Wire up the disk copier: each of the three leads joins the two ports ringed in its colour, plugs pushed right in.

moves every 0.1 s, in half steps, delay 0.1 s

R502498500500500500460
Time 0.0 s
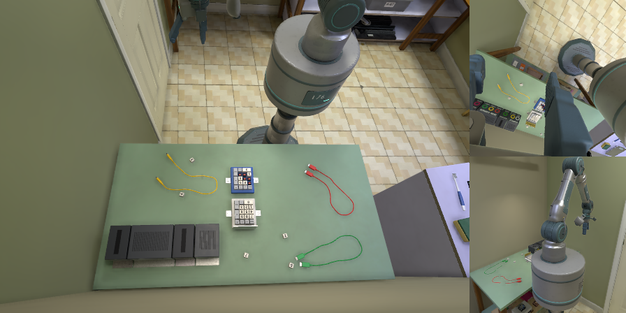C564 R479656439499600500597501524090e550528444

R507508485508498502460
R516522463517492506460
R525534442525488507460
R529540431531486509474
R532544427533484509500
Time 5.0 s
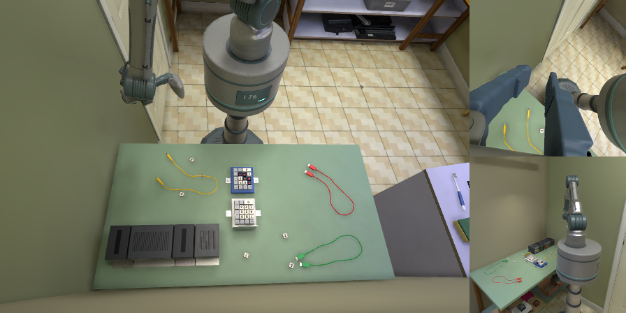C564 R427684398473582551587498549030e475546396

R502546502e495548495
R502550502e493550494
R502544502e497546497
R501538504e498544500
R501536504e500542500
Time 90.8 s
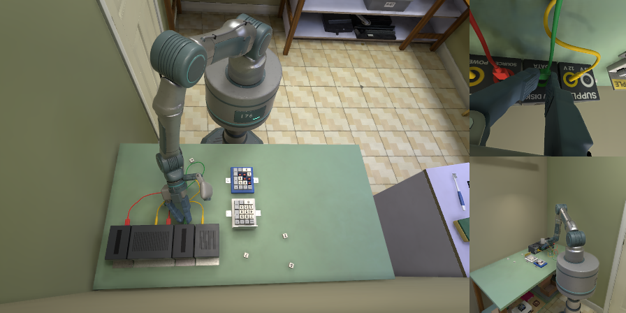C564 R470742295522570432597475505015e474609368

R499496477
hold
hold
R500496473
R499496469
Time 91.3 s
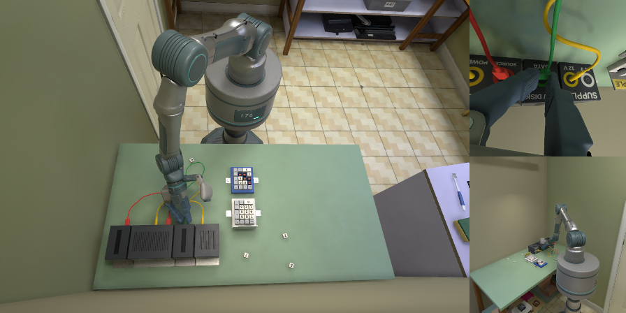C564 R470742295522571433597475504015e474609368

hold
hold
hold
R501498476490500500500
R501498478485498501500
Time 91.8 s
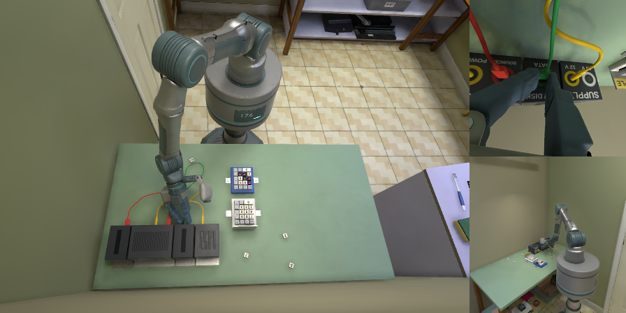C564 R469742294522570432597475505015e474610367

R501498478487498501500
R501498478
hold
hold
R501498478490498498500
R501498478484498497500
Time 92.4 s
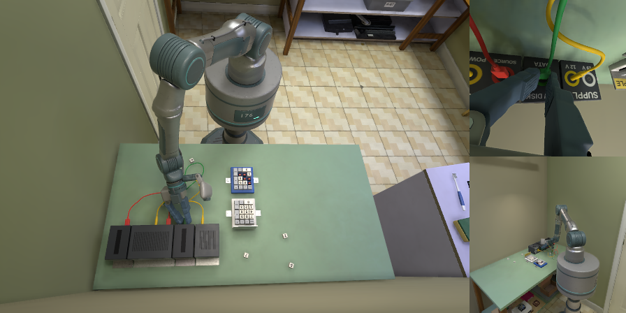C564 R469742294523567429596475507015e473611367

R500498480486498497500
R500498480
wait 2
R501498478
R501498476
hold
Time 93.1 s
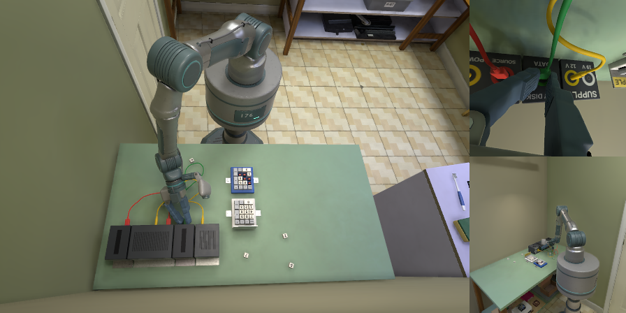C564 R469742293525562426596473510015e471614368

hold
R500498490
R501498504
R501498506
R501498506
hold
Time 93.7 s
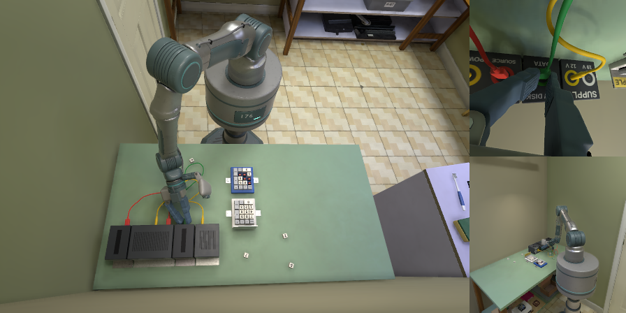C564 R469742293525561425596474510015e470614368

hold
R501498506500500500511
hold
hold
hold
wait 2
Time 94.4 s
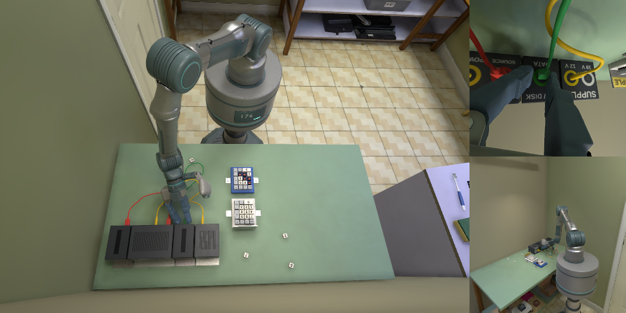C564 R469743294525561425596473511026e470614368

R500484510
R500460518
R492428529500504502500
R480406537500512500500
R461402541500518500500
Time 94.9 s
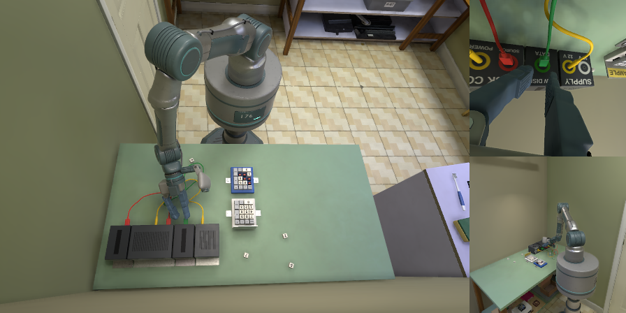C564 R468732298523561424596474508026e471606372

R439416544500520500500
R443442535500516500500
R471472518500508500500
hold
hold
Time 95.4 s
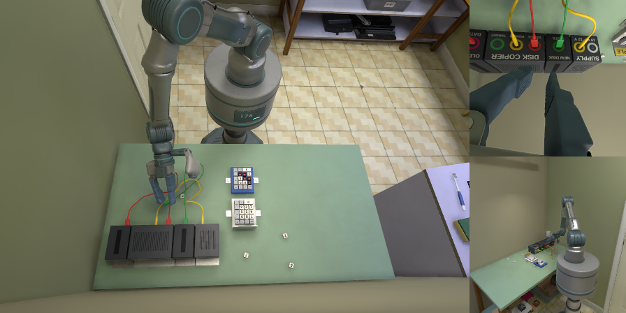C564 R457717306513561422596474496026e472590384

hold
R494490499506512491500
R487484493512524482500
R486480491515530479500
R486480491515532477500
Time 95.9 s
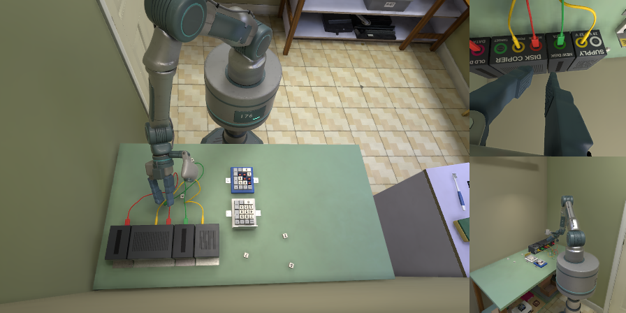C564 R455716305510565424593466483026e474589385

R486480491515536477500
R483480492515536477500
R485480493515536477500
R485480493513538476500
R487480493511538478500
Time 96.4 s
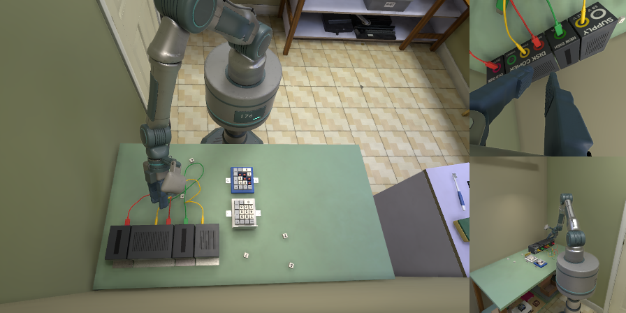C564 R451711302501574433572452449026e479583386

R489484494511538478500
R491484494509540477500
R491486496509542479500
R493486496506542481500
R495488497504542482500
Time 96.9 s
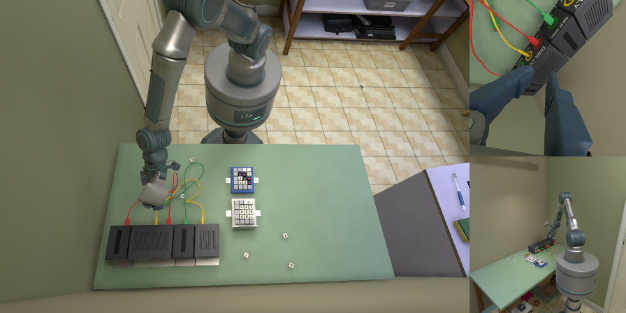C564 R447707300493580441537447424026e484581386

R496492499503544484500
R496492499503544484500
R500494500501544486500
R500494502499544487500
R501498504499544487500
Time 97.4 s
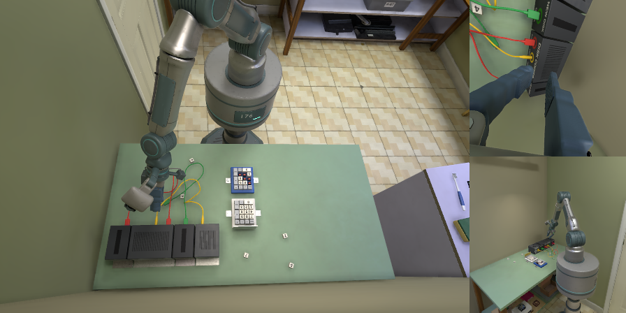C564 R446706299483583447496446416026e488579385

R502498502496544489500
R503500505496544489500
R505502507496544491500
R504504509496544491500
R506506510494544490500
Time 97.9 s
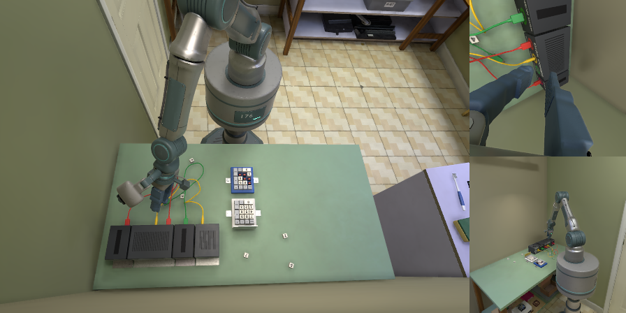C564 R446706299471584454457445428026e492579383

R506508511491542492500
R505508513491542494500
R507510514489542494500
R507512516489542494500
R506514518487540493500
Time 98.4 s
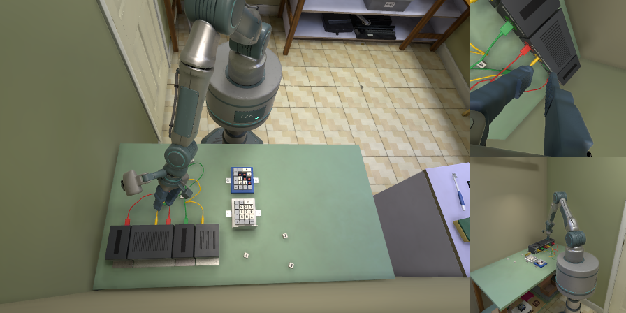C564 R448709301461583460430445455026e495580380

R506514518485540493500
R506516520483540492500
R506518522483540492500
R507518522481540494500
R507518524481538494500
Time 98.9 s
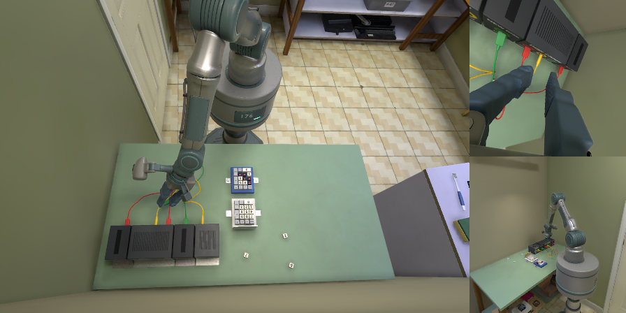C564 R449714306453580464416447493026e498582377

R505520526479538493500
R505522526477538495500
R505524526477536495500
R505522524477536495500
R504522528474536496500
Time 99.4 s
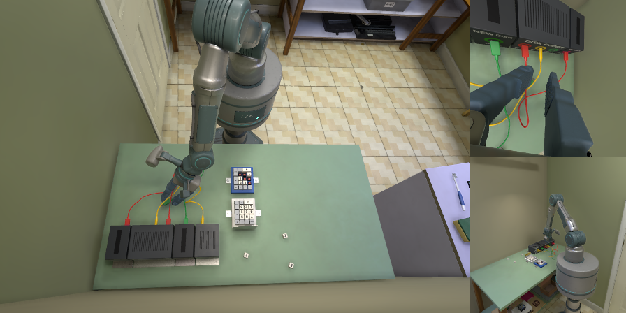C564 R450720311445576465417454532026e499585373

R504522528474536498500
R506526528474534496500
R505526526472534498500
R503526525472534498500
R503526523474532498500
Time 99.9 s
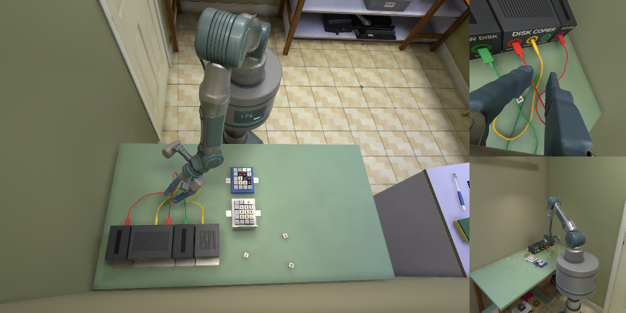C564 R451728318436569466432470567026e500592367

R504528521475528501500
R504530519477524501500
R503530513485514501500
R501528506496506499500
R500516502
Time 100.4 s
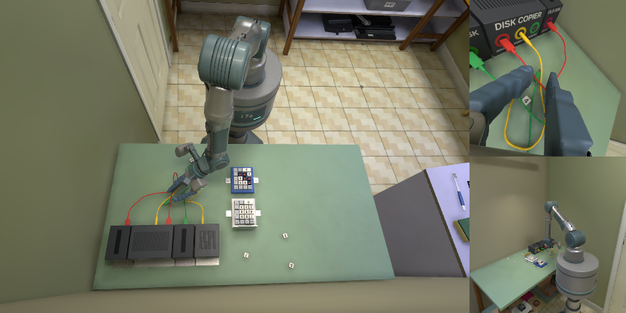C564 R451736322430563468447484584026e501602360

hold
hold
R516512501
R527528498500502502500
R523540497
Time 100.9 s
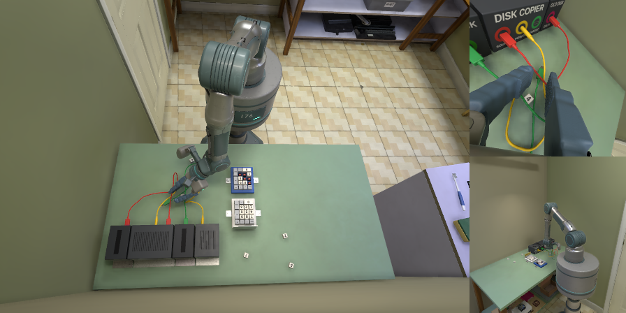C564 R453740322430564469448484584026e501605358

R510542500500502500500
R499536504
R492524507
R488512510
R481506512
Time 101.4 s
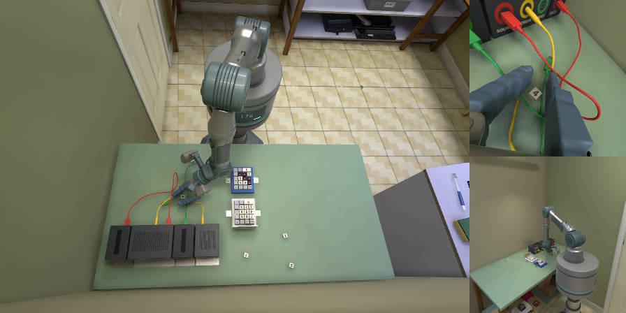C564 R454749321429563469449484584026e502614353

R476502509
R473502502
R473500492
R472498488
R475496484
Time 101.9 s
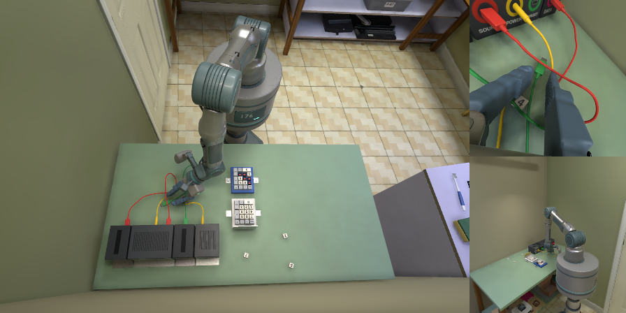C564 R447751321429564469449484584026e497616354

R478496487
R487496493
hold
hold
R502498498500508500500
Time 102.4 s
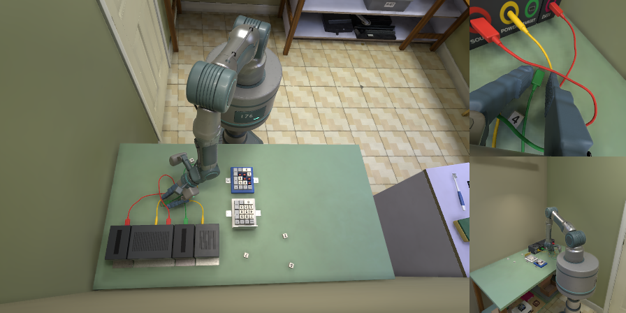C564 R443750319429564470449484584026e494617355

R501500494500514500500
R501502494500512500500
R500506500
hold
hold
